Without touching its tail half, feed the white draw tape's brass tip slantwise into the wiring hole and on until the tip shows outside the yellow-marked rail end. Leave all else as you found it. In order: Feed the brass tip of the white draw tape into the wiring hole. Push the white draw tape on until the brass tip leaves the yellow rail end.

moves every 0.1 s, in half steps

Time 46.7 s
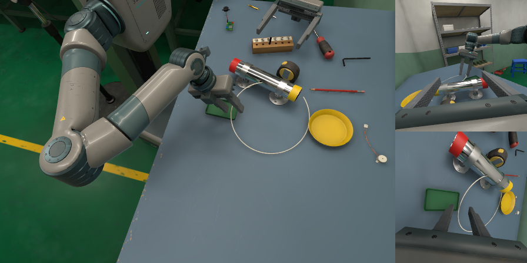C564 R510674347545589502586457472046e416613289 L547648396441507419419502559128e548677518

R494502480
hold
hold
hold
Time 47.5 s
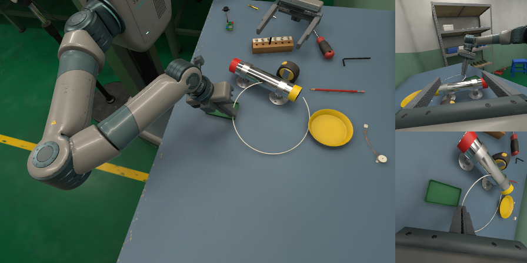C564 R509674344546588506587456480002e411614288 L547648396441507419419502559128e548677518

hold
hold
hold
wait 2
R499498503500502500500
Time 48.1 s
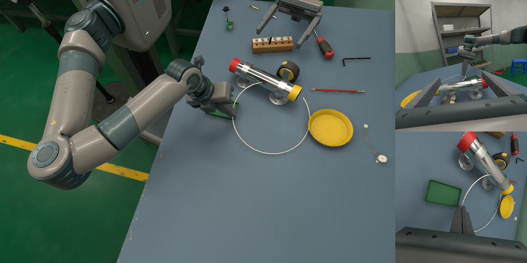C564 R509674344546589507588456480001e411614288 L547648396441507419419502559128e548677518

R498494516499514503500
R500488529498526508500
R502484542497538514500
R505484547497544517500
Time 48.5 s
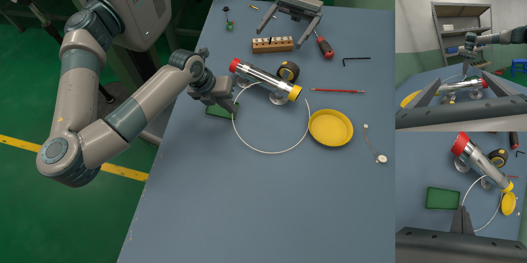C564 R510673348543590500586460468001e417612289 L547648396441507419419502559128e548677518

R506484549497546517500
R508484548497546517500
R514484546495546518500
R517486544495546518500e616454553
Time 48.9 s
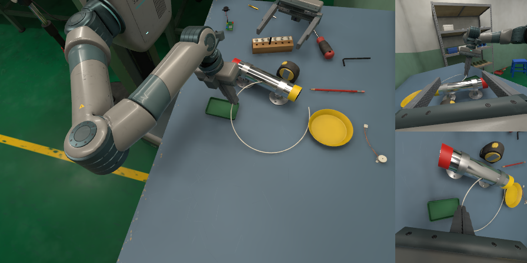C564 R511671355533594490579467449001e434607294 L547648396441507419419502559128e548677518

R523486542494546516500e616458560
R527488540494546516500e609460562
R528488539494546516500
R532490537494546516500
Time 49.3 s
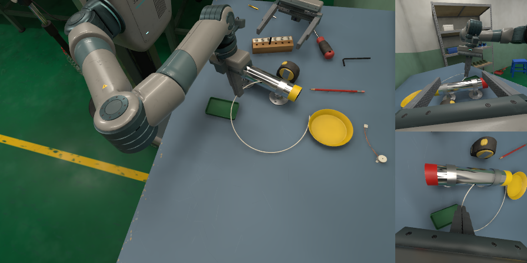C564 R516669361521596480567472432001e452600303 L547648396441507419419502559128e548677518

R532490534494546516500
R535492532491546516500
R536494529491546516500
R537494526493542514500
